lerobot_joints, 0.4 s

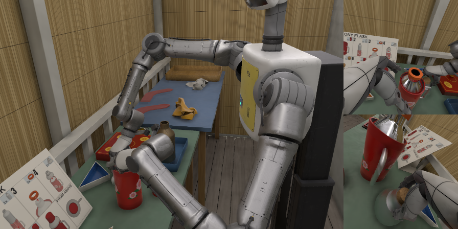R joints 93 38 -129 86 -147 2 -101, 628 -130 64, 0 0 -100, 65 76 0, 55, tips 13 14 134, 26 85 135, 6 85 135, -11 43 68. L joints 19 33 -15 119 -136 68 -124, 547 75 219, 3 -66 -75, -100 -5 1, 104, tips 9 10 133, 26 -112 135, 7 -113 135, -11 -43 71. Torso joints 778. Base. Camera 366 926 773, 3 -92 -39, -100 -1 -4
{"right_j1.pos": 93.3, "right_j2.pos": 38.3, "right_j3.pos": -129.4, "right_j4.pos": 86.5, "right_j5.pos": -146.5, "right_j6.pos": 1.8, "right_j7.pos": -101.4, "right_grip.pos": 53, "right_thumb_x.pos": 12.6, "right_thumb_y.pos": 14.2, "right_thumb_z.pos": 133.9, "right_index_x.pos": 25.6, "right_index_y.pos": 84.6, "right_index_z.pos": 135.2, "right_middle_x.pos": 6.4, "right_middle_y.pos": 85.4, "right_middle_z.pos": 134.8, "right_ring_x.pos": -11.1, "right_ring_y.pos": 43.4, "right_ring_z.pos": 68.4, "left_j1.pos": 18.7, "left_j2.pos": 32.9, "left_j3.pos": -14.9, "left_j4.pos": 119.2, "left_j5.pos": -135.9, "left_j6.pos": 68.4, "left_j7.pos": -124.2, "left_grip.pos": 100, "left_thumb_x.pos": 8.7, "left_thumb_y.pos": 10.4, "left_thumb_z.pos": 132.9, "left_index_x.pos": 25.8, "left_index_y.pos": -111.7, "left_index_z.pos": 135.1, "left_middle_x.pos": 6.8, "left_middle_y.pos": -112.7, "left_middle_z.pos": 135.0, "left_ring_x.pos": -11.0, "left_ring_y.pos": -43.2, "left_ring_z.pos": 71.2, "t1.pos": 778.3, "forward.pos": 0.0, "left.pos": 0.0, "turn_left.pos": 0.0}

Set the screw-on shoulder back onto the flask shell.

{"right_j1.pos": 93.2, "right_j2.pos": 38.2, "right_j3.pos": -129.4, "right_j4.pos": 86.3, "right_j5.pos": -146.5, "right_j6.pos": 1.7, "right_j7.pos": -101.3, "right_grip.pos": 38, "right_thumb_x.pos": 15.6, "right_thumb_y.pos": 50.6, "right_thumb_z.pos": 124.9, "right_index_x.pos": 23.7, "right_index_y.pos": 64.6, "right_index_z.pos": 131.2, "right_middle_x.pos": 6.5, "right_middle_y.pos": 65.4, "right_middle_z.pos": 129.7, "right_ring_x.pos": -11.1, "right_ring_y.pos": 44.4, "right_ring_z.pos": 63.4, "left_j1.pos": -0.1, "left_j2.pos": 23.9, "left_j3.pos": -12.5, "left_j4.pos": 115.0, "left_j5.pos": -142.6, "left_j6.pos": 41.4, "left_j7.pos": -121.9, "left_grip.pos": 100, "left_thumb_x.pos": 9.0, "left_thumb_y.pos": 10.4, "left_thumb_z.pos": 133.1, "left_index_x.pos": 25.8, "left_index_y.pos": -112.2, "left_index_z.pos": 135.2, "left_middle_x.pos": 6.7, "left_middle_y.pos": -113.0, "left_middle_z.pos": 134.9, "left_ring_x.pos": -11.0, "left_ring_y.pos": -43.4, "left_ring_z.pos": 70.8, "t1.pos": 778.9, "forward.pos": 0.0, "left.pos": 0.0, "turn_left.pos": 0.0}
